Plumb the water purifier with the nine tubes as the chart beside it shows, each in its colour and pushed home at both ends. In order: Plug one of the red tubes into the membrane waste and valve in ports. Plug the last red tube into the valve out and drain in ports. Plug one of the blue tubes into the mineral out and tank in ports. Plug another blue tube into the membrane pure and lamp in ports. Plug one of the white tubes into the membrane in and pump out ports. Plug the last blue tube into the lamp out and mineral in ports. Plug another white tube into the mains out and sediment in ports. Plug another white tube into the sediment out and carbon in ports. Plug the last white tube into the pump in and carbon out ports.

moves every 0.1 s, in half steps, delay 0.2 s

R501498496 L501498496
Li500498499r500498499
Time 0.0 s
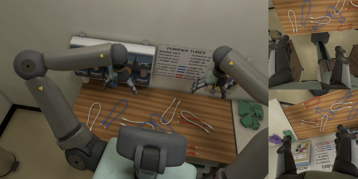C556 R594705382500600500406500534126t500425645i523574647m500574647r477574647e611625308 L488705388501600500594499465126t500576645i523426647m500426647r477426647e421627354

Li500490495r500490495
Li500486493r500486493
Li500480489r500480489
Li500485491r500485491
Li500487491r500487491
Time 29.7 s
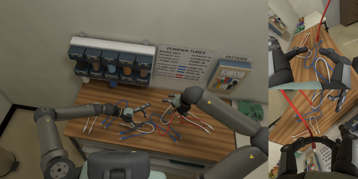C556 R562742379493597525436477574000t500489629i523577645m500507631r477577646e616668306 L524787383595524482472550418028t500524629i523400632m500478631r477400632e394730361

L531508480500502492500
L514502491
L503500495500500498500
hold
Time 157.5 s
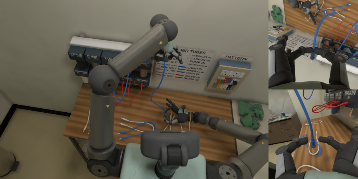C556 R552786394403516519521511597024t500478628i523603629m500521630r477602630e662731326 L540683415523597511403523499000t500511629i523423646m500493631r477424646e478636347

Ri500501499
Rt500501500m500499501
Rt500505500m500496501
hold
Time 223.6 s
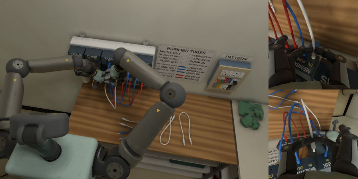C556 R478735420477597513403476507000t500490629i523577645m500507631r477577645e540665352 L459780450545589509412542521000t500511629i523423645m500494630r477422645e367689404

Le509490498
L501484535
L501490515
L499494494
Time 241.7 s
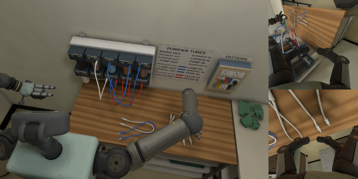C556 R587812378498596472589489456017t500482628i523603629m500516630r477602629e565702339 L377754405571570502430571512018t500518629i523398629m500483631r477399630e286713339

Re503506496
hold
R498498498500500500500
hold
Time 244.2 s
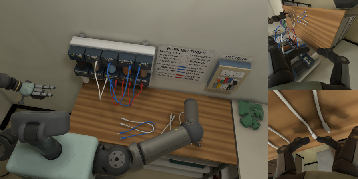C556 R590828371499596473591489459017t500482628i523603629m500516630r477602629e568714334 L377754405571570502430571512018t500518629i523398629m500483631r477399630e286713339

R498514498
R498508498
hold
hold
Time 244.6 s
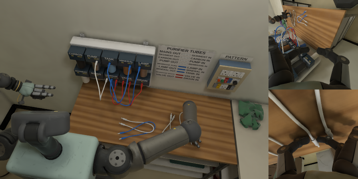C556 R590833371499596473591489459017t500482628i523603629m500516630r477602629e567717336 L377754405571570502430571512018t500518629i523398629m500483631r477399630e286713339

Rt500502500m500499500
Rt500505500m500496500
hold
Rt500504500m500496500
Rt500503500m500496500
Rt500503500m500495500
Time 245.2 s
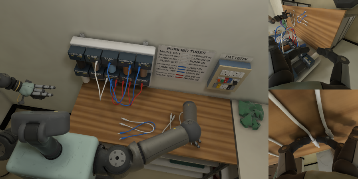C556 R590833371499596473591489459011t500485628i523603629m500514630r477602629e567718336 L377754405571570502430571512018t500518629i523398629m500483631r477399630e286713339

Rt500503498i500499501m500494497r500499500
Rt500511493i500497503m500482488r500497503
Rt500518487i500494505m500472477r500494505
Rt500519486i500492506m500472476r500494505
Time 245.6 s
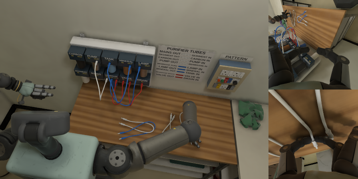C556 R590833371499596473591489459006t500487629i523603629m500511631r477602630e567718336 L377754405571570502430571512018t500518629i523398629m500483631r477399630e286713339

Ri500494505m500472477r500493505
Rt500520485i500494505m500476482r500494505
Rt500518488i500493505r500494504
Ri500495504r500494504
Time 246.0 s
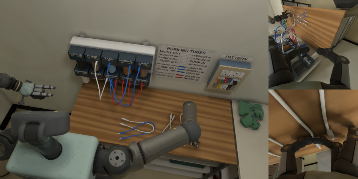C556 R590833371499596473591489459000t500491627i523595635m500503626r477595636e567718336 L377754405571570502430571512018t500518629i523398629m500483631r477399630e286713339

Ri500497502m500475481
Rt500517487i500497502m500475480r500496502
hold
Rm500474479r500498501
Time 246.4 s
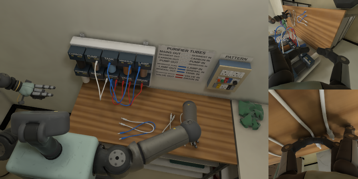C556 R590833371500596473591489459000t500493627i523590639m500504627r477588641e567717336 L377754405571570502430571512018t500518629i523398629m500483631r477399630e286713339

Rr500496502
hold
Rt500518487
Rr500497501
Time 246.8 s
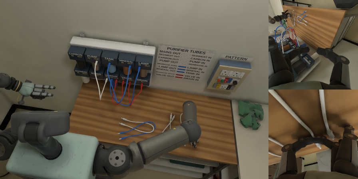C556 R590833371500596473591489459000t500493627i523589640m500504627r477584642e567717336 L377754405571570502430571512018t500518629i523398629m500483631r477399630e286713339

hold
Rr500497501
Ri500499500m500474479
Rt500511491i500501499m500482487r500505497
Rt500499498i500509493m500499497r500514492
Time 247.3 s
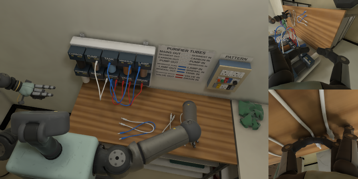C556 R590832371500596473591489459000t500493627i523589640m500504628r477579644e567717336 L377754405571570502430571512018t500518629i523398629m500483631r477399630e286713339

Rt500490502i500507495m500511503r500521487
Rt500489502i500511491m500513503
Rt500492502i500508493m500512504r500511491
Rt500495500m500510504
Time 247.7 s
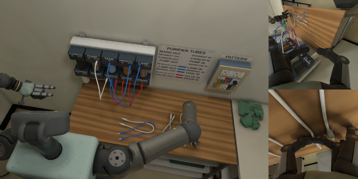C556 R590833371500596473591489459000t500490628i523594636m500505627r477591638e567718336 L377754405571570502430571512018t500518629i523398629m500483631r477399630e286713339

Rt500498500m500508504
hold
Rm500501500r500501500
Rm500498499
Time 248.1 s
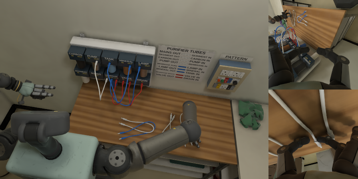C556 R590833371500596473591489459018t500482629i523602629m500518631r477602629e567718336 L377754405571570502430571512018t500518629i523398629m500483631r477399630e286713339

hold
hold
hold
R500494498m500499500
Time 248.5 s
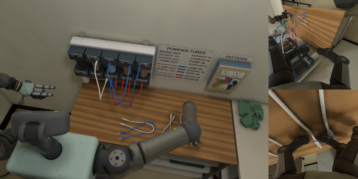C556 R590833371499596473591489459019t500481629i523602629m500518631r477603629e567718336 L377754405571570502430571512018t500518629i523398629m500483631r477399630e286713339

R500480498
R498462498
R498448498
R500444498502500500500
R500452500
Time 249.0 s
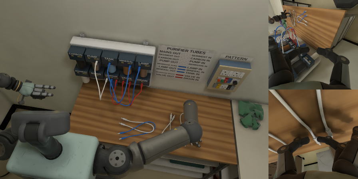C556 R590829371499596473591489459018t500481629i523602629m500517631r477603629e568715335 L377754405571570502430571512018t500518629i523398629m500483631r477399630e286713339

R498466500
R498482500
hold
R500498498
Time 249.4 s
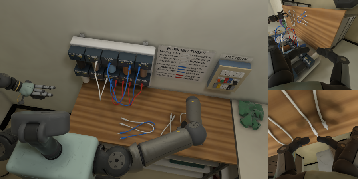C556 R590819371499597474591490459018t500481629i523602629m500517631r477603629e570711330 L377753405571570502430571512018t500518629i523398629m500483631r477399630e286713339

hold
hold
hold
R473496501500508500500
R444496505500514500500
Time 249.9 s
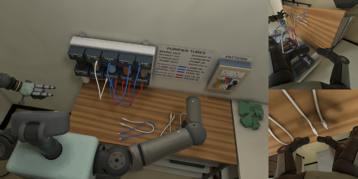C556 R590818371499597474591490459018t500481629i523602629m500517631r477603629e570711330 L377754405571570502430571512018t500518629i523398629m500483631r477399630e286713339

R421494506500520500500
R407494507500524500500
R400494508500524500500e502494502
R396494509500526502500
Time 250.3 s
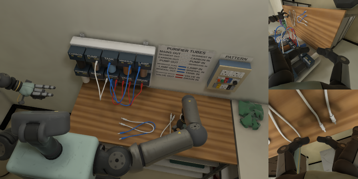C556 R580818372497597474586490451018t500481629i523602629m500517631r477603629e570710329 L377754405571570502430571512018t500518629i523398629m500483631r477399630e286713339

R398494509500526502500
R400496508500526502500
R400496508502526502500
R398494507502526500500
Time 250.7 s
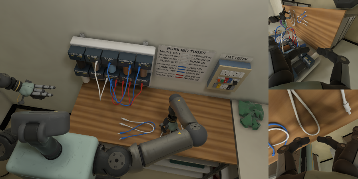C556 R558817374492596475575489435018t500481629i523602629m500517631r477603629e570710329 L377754405571570502430571512018t500518629i523398629m500483631r477399630e286713339

R400494508500526500500
R400494508500526502500e487500532 Le502498500
R400496508500526502500
R402494508500526502500
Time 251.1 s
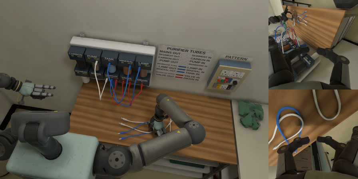C556 R535816376488597477561489422018t500481629i523602629m500517631r477603629e569712333 L377754405571570502430571512018t500518629i523398629m500483631r477399630e286713339

R400496508500526502500
R402498510500524500500
R402504518500520500500e467512560
R409510526500516502500e460510563
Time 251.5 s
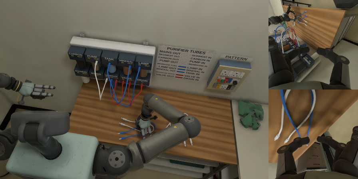C556 R513815378483596480545489411018t500481629i523602629m500517631r477603629e565713341 L377754405571570502430571512018t500518629i523398629m500483631r477399630e286713339

R431512526
R459512522
R481508510502502500500
R495502503
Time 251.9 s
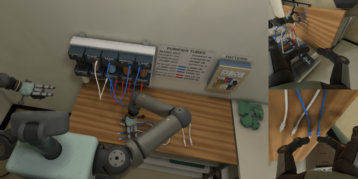C556 R494817384481596481535489407018t500481629i523602629m500517631r477603629e558715353 L377754405571570502430571512018t500518629i523398629m500483631r477399630e286712339

hold
hold
hold
hold
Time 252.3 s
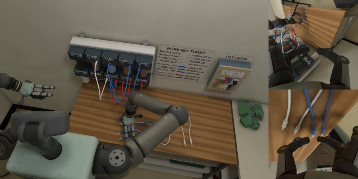C556 R491818385481596482534490406018t500481629i523602629m500517631r477603629e556716355 L377754405571570502430571512018t500518629i523398629m500483631r477399630e286713339

hold
hold
R503500496
hold
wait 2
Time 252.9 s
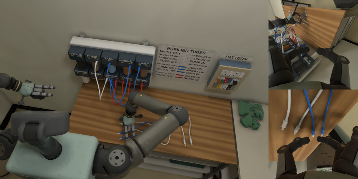C556 R492818385481596482534490406018t500481629i523602629m500517631r477603629e556716355 L377754405571570502430571512018t500518629i523398629m500483631r477399630e286713339

R496514491500498500500
R491530484
R492532482500498500500
R495526485500498500500
R498516489
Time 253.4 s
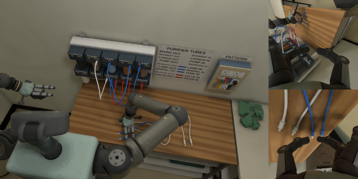C556 R490822384481596482535489407018t500481629i523602629m500517631r477603629e555718356 L377754405571570502430571512018t500518629i523398629m500483631r477399630e286713339

R499504496
hold
hold
hold
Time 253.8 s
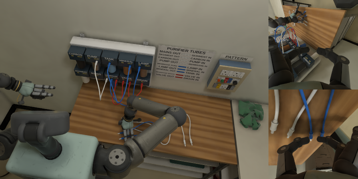C556 R489826382481596482536489407018t500481629i523602629m500517631r477603629e555720356 L377754405571570502430571512018t500518629i523398629m500483631r477399630e286713339

R500512498
R498524498
R498528498
R500526498
R500522498
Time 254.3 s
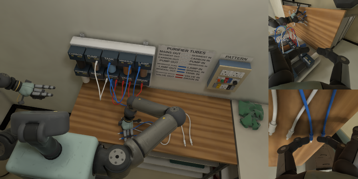C556 R489828382481596482535489407018t500481629i523602629m500517631r477603629e554722357 L377754405571570502430571512018t500518629i523398629m500483631r477399630e286713339

R500516498
hold
hold
Rt500500501m500498500
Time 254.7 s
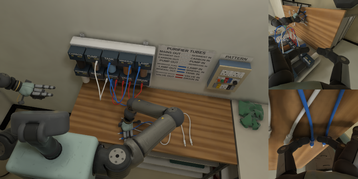C556 R489833382481596482536489407017t500482628i523602629m500517631r477603629e553725357 L377754405571570502430571512018t500518629i523398629m500483631r477399630e286713339

Rt500503501m500495500
Rm500495500
Rt500504501m500495500
Rt500503501m500495500
